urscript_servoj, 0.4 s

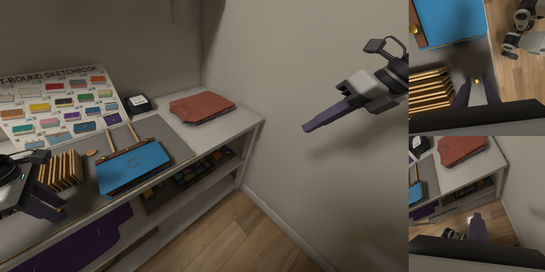R joints 110 79 -88 106 -72 85 -153, 457 -343 186, 31 33 -89, 10 -94 -31, 0. L joints 28 88 -28 122 88 -91 -28, 338 402 21, 0 0 -100, -88 -48 0, 34. Torso joints 279. Base. Camera 154 -6 436, 75 -5 -66, -7 -100 0
servoj([1.9231, 1.3869, -1.5331, 1.8465, -1.2518, 1.4785, -2.6787]) # right
rq_move(255) # right
servoj([0.4934, 1.5295, -0.4867, 2.1374, 1.5410, -1.5943, -0.4870]) # left
rq_move(187) # left
set_torso([0.279])
set_base([0.000, 0.000, 0.0000])

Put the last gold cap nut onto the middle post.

rq_move(255) # left
set_base([0.000, 0.000, -0.0002])
